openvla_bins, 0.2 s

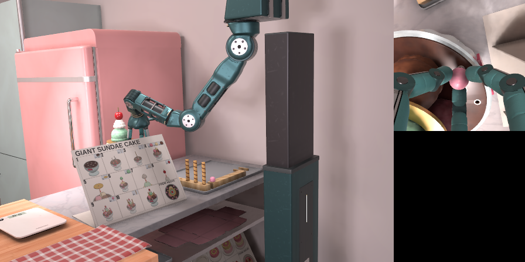R -253 70 1813, 2 96 28, -7 28 -96, 18, tips 0 -18 152, 15 9 153, -15 8 153. Base. Camera 563, -4 -99 -16

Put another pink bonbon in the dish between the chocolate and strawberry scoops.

128 132 129 128 128 128 6 128 128 128 128 128 128 128 128 128 128 128 128
